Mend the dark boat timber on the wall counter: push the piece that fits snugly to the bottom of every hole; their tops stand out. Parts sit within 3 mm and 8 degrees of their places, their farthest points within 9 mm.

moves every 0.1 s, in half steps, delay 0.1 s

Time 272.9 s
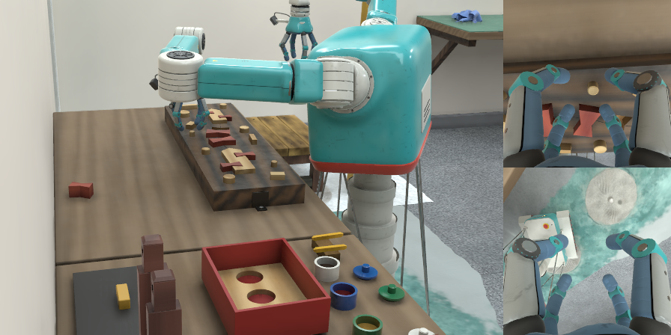C521 R534604768501600500595499531060t500464623i536500623m500537623r463500624e608555791 L456627658500600500412500548052t500534623i534500623m500468623r468500623e467577582

L445494404500454500500t500499500
L443498404500452500500
L441502404500452500500
L441500404500452500500
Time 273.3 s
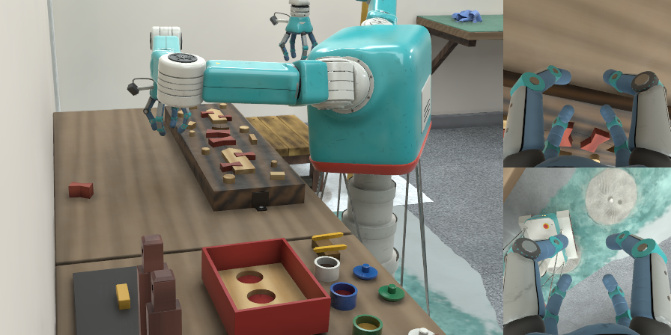C521 R534604768501600500595499531060t500464623i536500623m500537623r463500624e608555791 L443626638500600500401500516051t500533623i532500623m500468623r468500623e471576565

L443500402500452500500
L443500402500452500500
L441500404500452500500
L441500404500452500500
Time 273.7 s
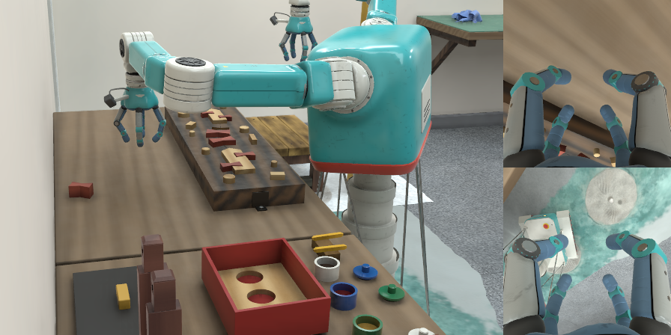C521 R534604768501600500595499531060t500464623i536500623m500537623r463500624e608555791 L430626617500600500402500480051t500533623i532500623m500468623r468500623e476575553

L443502404500454500500
L443504402500454502500e486510523
L450512413500458502500e483516529
L462520432500466502500e476524538
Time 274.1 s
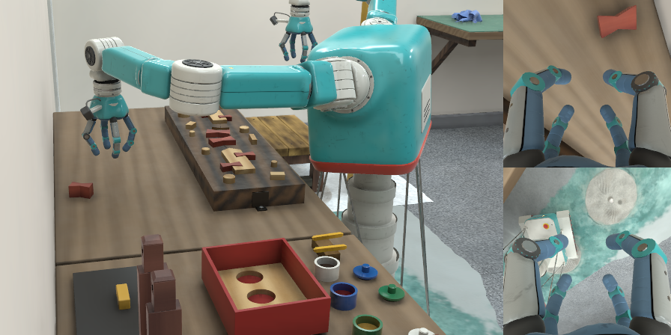C521 R534604768501600500595499531060t500464623i536500623m500537623r463500624e608555791 L416626596500600500415500447051t500533623i532500623m500468623r468500623e479575548

L476528456500478500500e472528546
L490522477500488500500
L501516492
hold
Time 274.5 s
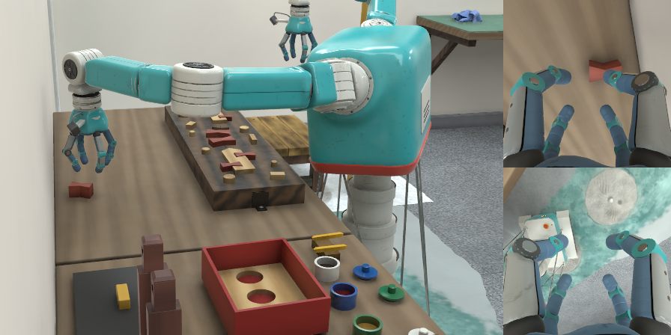C521 R534604768501600500595499531060t500464623i536500623m500537623r463500624e608556791 L412631588501600500424500435051t500533623i532500623m500468623r468500623e479576548

hold
L506502501
hold
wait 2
L504500500
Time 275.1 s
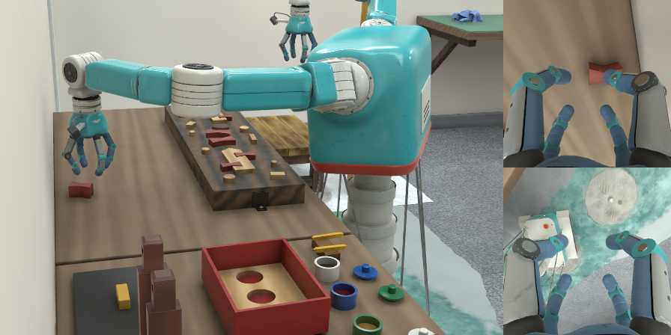C521 R534604768501600500595499531060t500464623i536500623m500537623r463500624e608556791 L411632588501600500424500436051t500533623i532500623m500468623r468500623e479576548

L504500502
hold
hold
hold
L498520498502502502500t500492500i492500500m500508500r508500500
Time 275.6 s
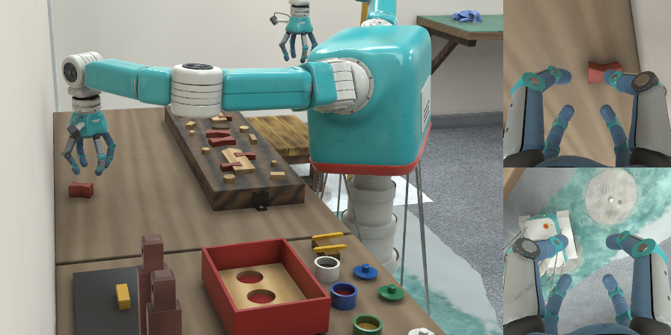C521 R534604768501600500595499531060t500464623i536500623m500537623r463500624e608556791 L411632588501600500424500436051t500533623i532500623m500468623r468500623e479576548

L492540497t500488500i489500500m500512500r512500500
L494548497t500488500i488500500m500512500r512500500
L500542498t500494500i493500500m500507500r506500500
L504532500t500491496i486500494m500514494r514500494
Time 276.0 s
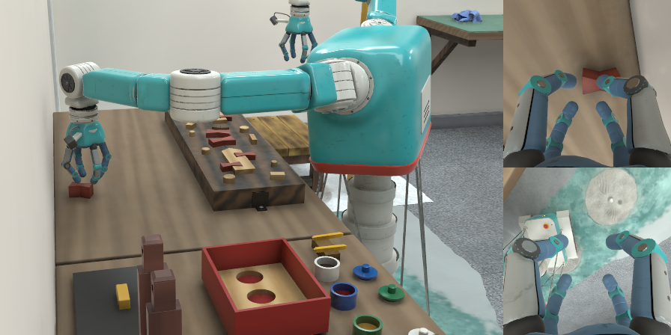C521 R534604768501600500595499531060t500464623i536500623m500537623r463500624e608556791 L409639588500600500423500436029t500521623i522500623m500478623r478500623e478580549

L506522501t500497500i497500500m500503500r504500500
Lt500493497i490500496m500510496r511500496
Lt500481489i474500484m500526484r527500483
Lt500471479i462500468m500538468r540500466
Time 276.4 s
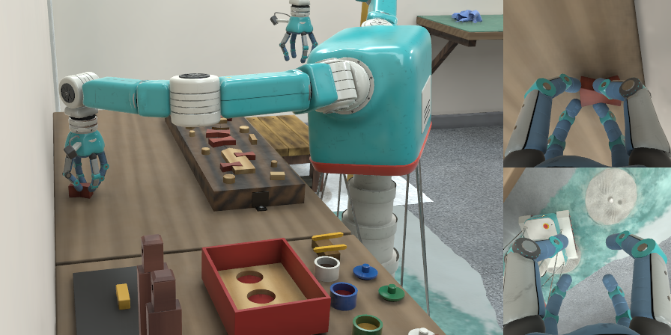C521 R534604768501600500595499531060t500464623i536500623m500537623r463500624e608556791 L409642587500600500424500436021t500518622i517500622m500483622r481500623e478581549

Lt500471478r540500465
Lt500471479i467500473m500533472
Lt500471479i479501484m499522482r541501466
Lt500471480i481501486m499520485r540501467
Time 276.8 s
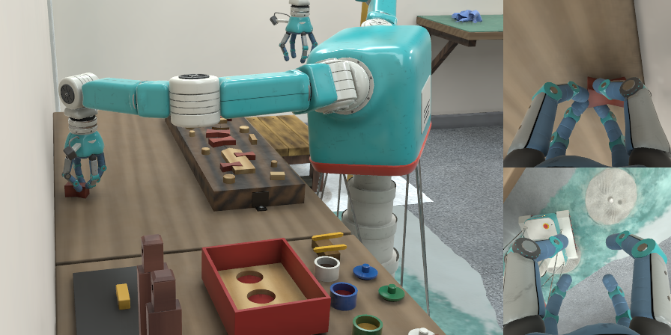C521 R534604768501600500595499531060t500464623i536500623m500537623r463500624e608556791 L409643587500600500424500436011t500518622i507500617m500494617r480500623e478582549

L512498503i482502487m498519486r540501467
L516494503t500472480i482502487m498519486r540502467
L526494504i483503488m497518486r540502468
L535498509t499472481i484503489m497517487r539503468
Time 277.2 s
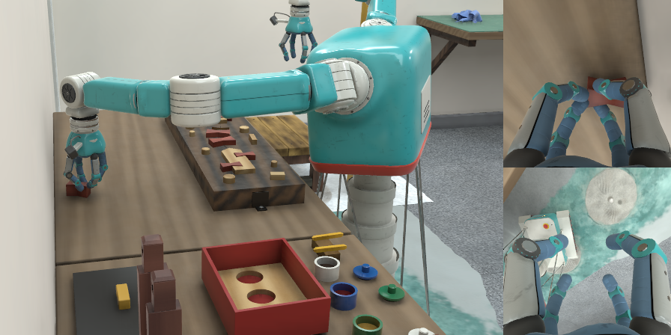C521 R534604768501600500595499531060t500464623i536500623m500537623r463500624e608556791 L411642588500600500423500436011t500518622i507500617m500493618r480500623e479581548

L531504509t499472481i484504489m496517488r539503469
L520508504t499473481i484504489m496517488r539503469
Lt499473481i485505490m495516488r538504469
Lt499473482i486505491m495515490r538504470
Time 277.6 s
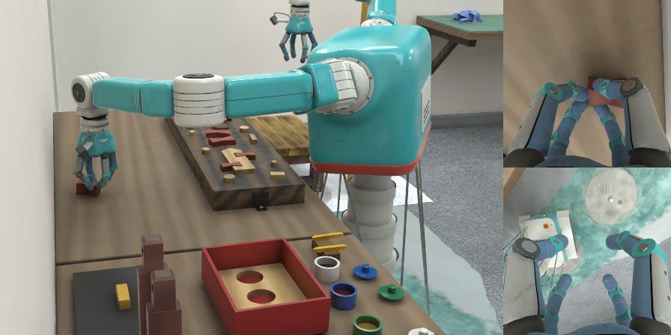C521 R534604768501600500595499531060t500464623i536500623m500537623r463500624e608556791 L414642589500600500423500436011t500518622i507500618m500493618r480500623e480580546

L506506499500498500500t499473481i487505491m494514490r538504469
Lt499473481i488506492m494514490r538504469
Lt499473481i488506492m494513491r538505469
Lt499479487i491504495m495510494r531504479
L504504498t500492496i497502498m498503498r512502495
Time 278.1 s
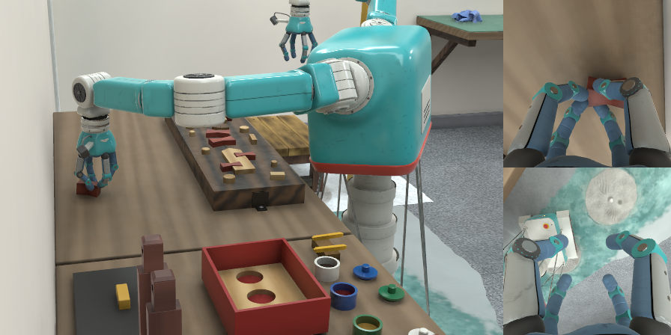C521 R534604768501600500595499531060t500464623i536500623m500537623r463500624e608556791 L415642589499600500424499436011t500518622i507500618m500493618r480500623e480580545

Lt500501500i501500500m500499500r499500500
Lt500502500i502500500m500498500r498500500
Lt500503500i504500501m500497501r498500500
Lt500503500i504500501m500496501r497500500
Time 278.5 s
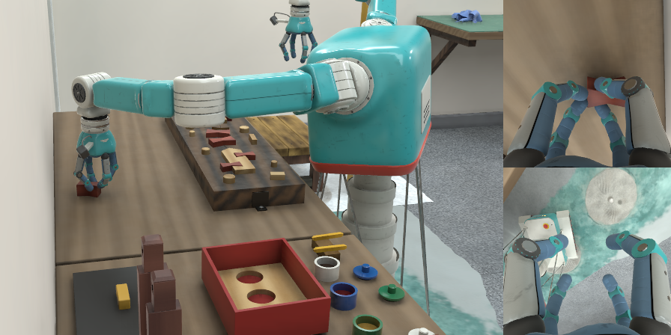C521 R534604768501600500595499531060t500464623i536500623m500537623r463500624e608556791 L415643589500600500424500436016t500521623i509500618m500491618r477500623e480581546

Lt500507500i513500503m500487503r494500500
Li514500503m500485503
Lt500503500i513500503m500487503r498500500
L504498498t500501500i509500502m500491502r499500500
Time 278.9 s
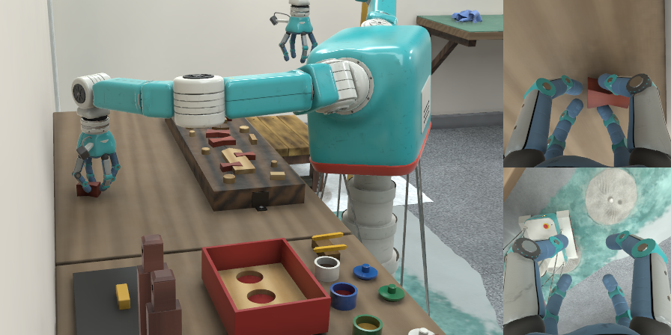C521 R534604768501600500595499531060t500464623i536500623m500537623r463500624e608556791 L415643589500600500424500436035t500528623i521500621m500479621r472500623e480581546

L504484498t500509501i514500502m500486502r491500500
L504464498502500500500t500513501i516500501m500484501r487500500
L502448500502488500500t500511500
L498440500500472500500
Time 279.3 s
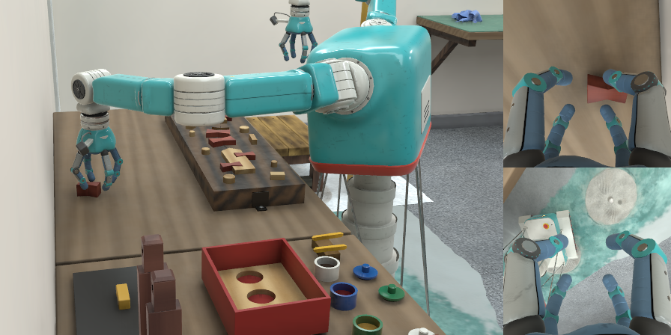C521 R534604768501600500595499531060t500464623i536500623m500537623r463500624e608556791 L415638589500600500424500435060t500537624i536500623m500464624r463500623e480578545

L494454501500456500500
L492476501500446500500
L490494501500440500500
L490500501500438500500
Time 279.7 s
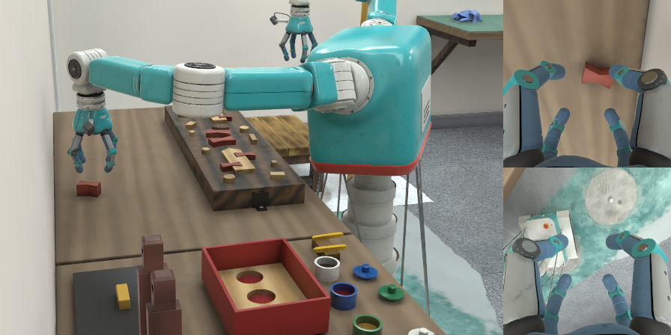C521 R534604768501600500595499531060t500464623i536500623m500537623r463500624e608556791 L412630589500600500450500413068t500541623i540500623m500460623r459500623e479576548

L494502503500446500500
L496502504500456502500
L500500502500470502500
L502500500500482500500
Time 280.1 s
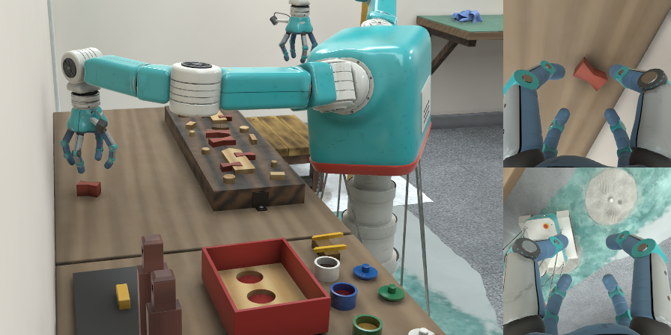C521 R534604768501600500595499531060t500464623i536500623m500537623r463500624e608556791 L410630590499600500486500401068t500541623i541500623m500459623r459500623e478576550

hold
L506502503
hold
hold
L506524503502500500500t500498500i498500500m500503500r503500500
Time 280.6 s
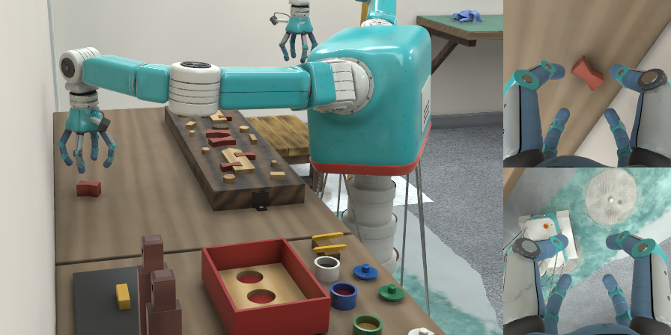C521 R534604768501600500595499531060t500464623i536500623m500537623r463500624e608556791 L409630590500600500491500400068t500541623i541500623m500459623r459500623e478576550

L506546503t500495500i495500500m500505500r505500500
L506556503m500505500r505500500
L506550503t500495500i495500500m500505500r505500500
L508536503t500495500i495500500m500506500r505500500
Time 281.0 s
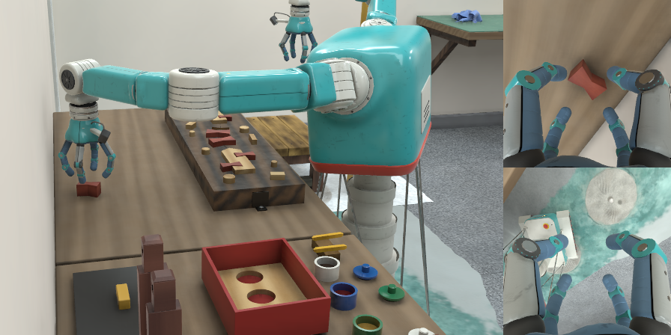C521 R534604768501600500595499531060t500464623i536500623m500537623r463500624e608556791 L409639590500600500492500400059t500536623i537500623m500464623r463500623e477580551

L508524501t500495500i495500500m500506500r505500500
Lt500495500i495500500m500506500r505500500
Lt500495500i495500500m500506500r505500500
Lt500495500i495500500m500506500r505500500
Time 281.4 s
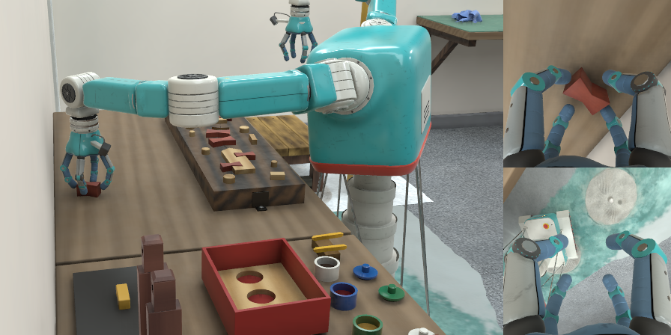C521 R534604768501600500595499531060t500464623i536500623m500537623r463500624e608556791 L409643590500600500492500400046t500530623i531500623m500470623r469500623e477582551

Lt500495500i495500500m500506500r505500500
Lt500495500i500500501m500506500r501500500
Lt500495500i501500500m500506500
Lt500495500m500506499
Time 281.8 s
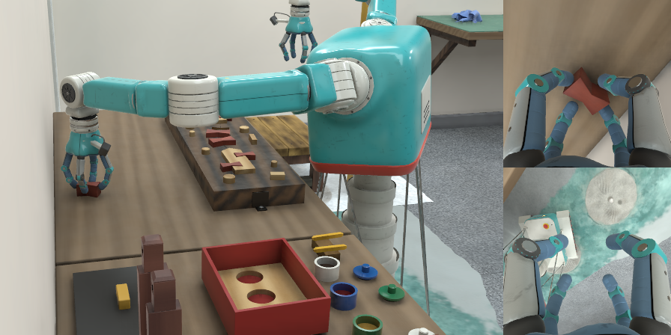C521 R534604768501600500595499531060t500464623i536500623m500537623r463500624e608556791 L409643590500600500492500400033t500524623i529500624m500477624r471500624e477582551

Lt500495500i500500499m500506499
Lt500495500m500506499
Lt500495500m500505500
Lt500495500m500504500
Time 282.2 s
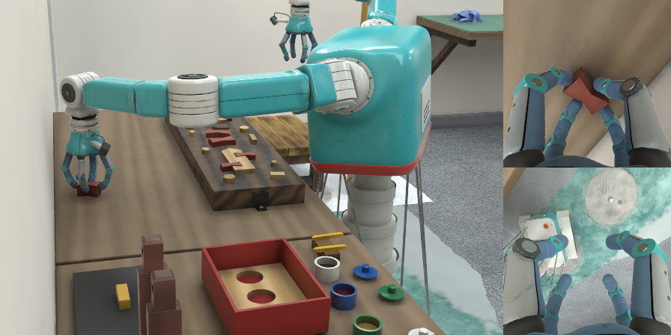C521 R534604768501600500595499531060t500464623i536500623m500537623r463500624e608556791 L409643590500600500492500400020t500518623i530500623m500484623r471500624e477582551

Lt500495500m500504500
Lt500495500m500505500
Lt500498500m500501500r502500499
Lt500488493i481500493m500518489r521500492
